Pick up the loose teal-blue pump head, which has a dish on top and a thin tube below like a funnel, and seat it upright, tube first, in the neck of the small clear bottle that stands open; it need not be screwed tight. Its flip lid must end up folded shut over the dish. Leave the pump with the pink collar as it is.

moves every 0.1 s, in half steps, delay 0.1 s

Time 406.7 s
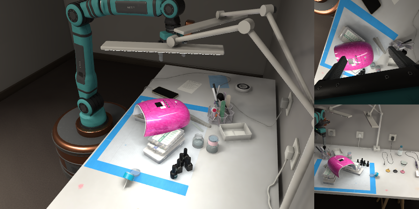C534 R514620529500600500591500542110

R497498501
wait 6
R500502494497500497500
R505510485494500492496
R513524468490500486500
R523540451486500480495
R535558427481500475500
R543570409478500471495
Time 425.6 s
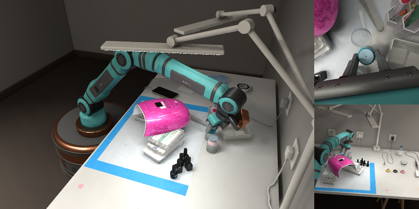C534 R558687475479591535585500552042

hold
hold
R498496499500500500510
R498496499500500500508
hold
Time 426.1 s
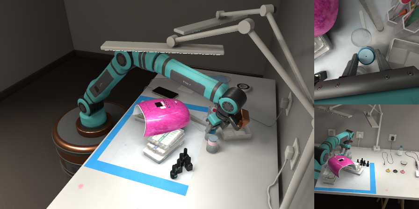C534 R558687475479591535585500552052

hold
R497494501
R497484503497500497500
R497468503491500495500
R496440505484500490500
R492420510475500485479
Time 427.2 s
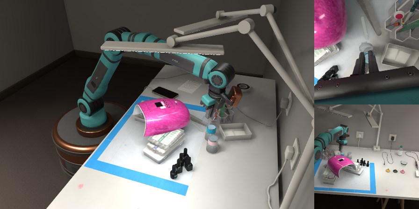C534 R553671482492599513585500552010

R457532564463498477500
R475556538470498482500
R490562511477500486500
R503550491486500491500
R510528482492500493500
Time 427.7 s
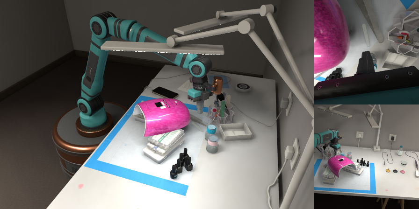C534 R546677493506599489585500552000

R511500479
R512480477
R513466475
R516462472
R519462468
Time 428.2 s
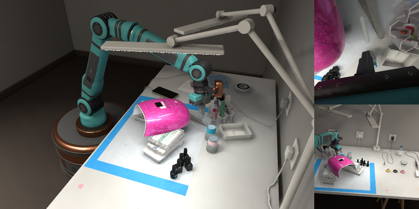C534 R549679489509599485585500553000

R520468465
R522476461
R522482459
R525492458
R524502460
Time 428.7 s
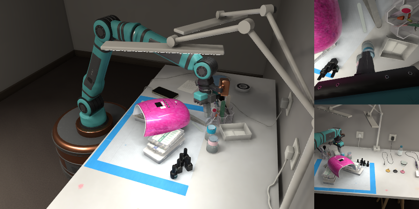C534 R553673482509599486585500552000

R524512461
R520522465
R517532470
R512536477
R508534484
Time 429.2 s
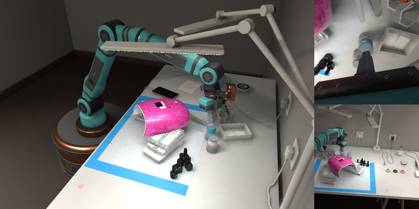C534 R558676474509599486585500552000

R503528491
R501522496
R499524497
hold
hold
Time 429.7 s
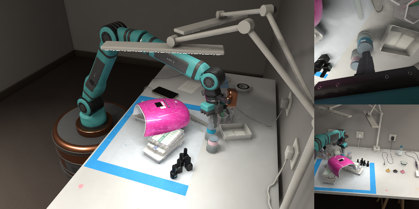C534 R560681472509598485585500552000

hold
R498506499
R497492501
R497486501
R497484501498500499540
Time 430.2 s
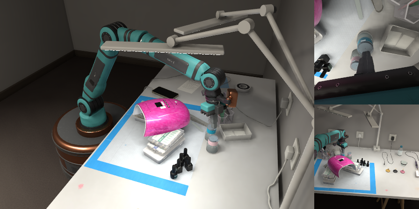C534 R560681472509599486585500552000

R495484503498500499540
R497488503498500499540
R497492501500500500534
hold
hold
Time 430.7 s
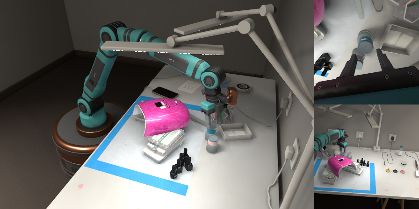C534 R560679472509598485585500552057

R497498501
R495506503
R494514506
R492528510
R491538514
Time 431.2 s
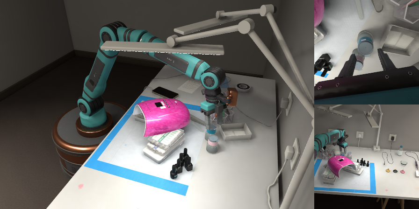C534 R559680472509599485585500552057

R489540513
R490532511
R493518508
hold
hold
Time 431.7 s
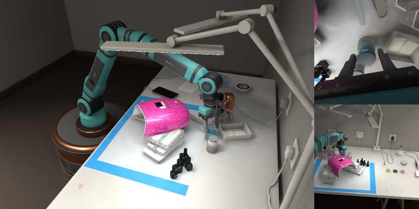C534 R558687474509599485585500552057

hold
hold
R498496499500500500481
hold
hold
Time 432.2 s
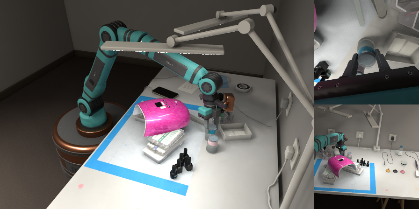C534 R558688474509599485585500552042

hold
R496492499
R492484497
R484480490
R473480480
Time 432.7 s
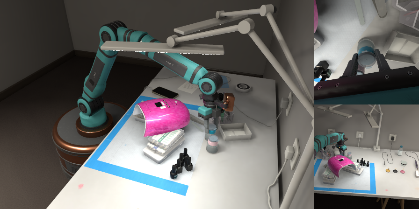C534 R558687474509599485585500552042

R467488474
R468500475
R477508482
R485512489
R492510493
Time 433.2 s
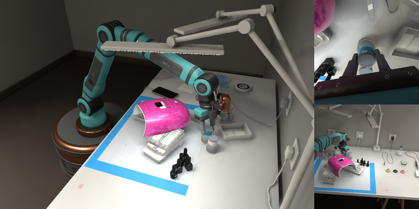C534 R552687469509599485585500552042

R494506498
hold
hold
hold
R498498499500500500510
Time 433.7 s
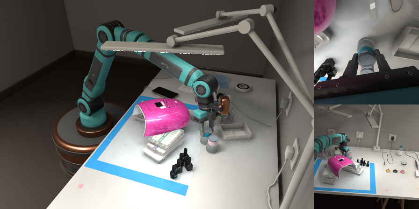C534 R552688469509599485585500552042

R498498499500500500508
hold
hold
hold
R497486503
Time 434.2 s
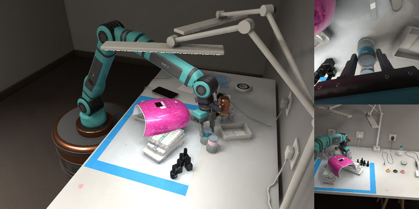C534 R552688469509599485585500552050

R497472503500500500504
R496448507
R496426507500500500510
R492402510
R492388510498500499509
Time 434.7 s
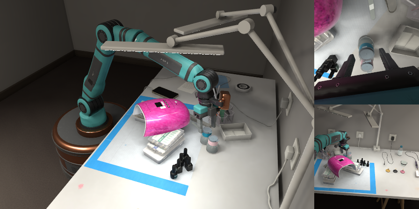C534 R551680469509599485585500552064

R490386509
R493394508500500500503
R494416506
R494440504
R495464503
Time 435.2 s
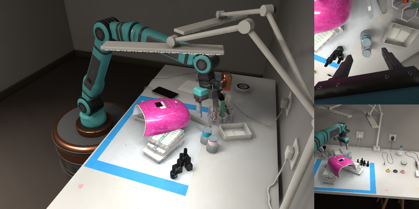C534 R550659471509599485585500552076

R497482503
hold
hold
hold
hold
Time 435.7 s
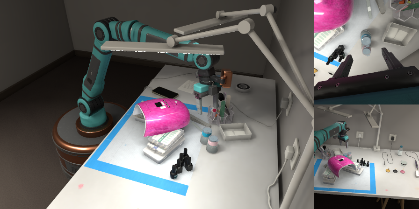C534 R550657471509599485585500552076

hold
hold
hold
hold
hold
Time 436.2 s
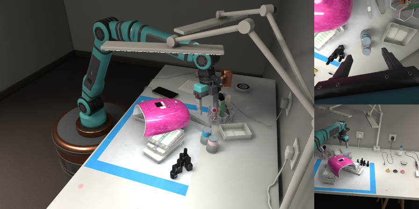C534 R550657471509599485585500552076

done
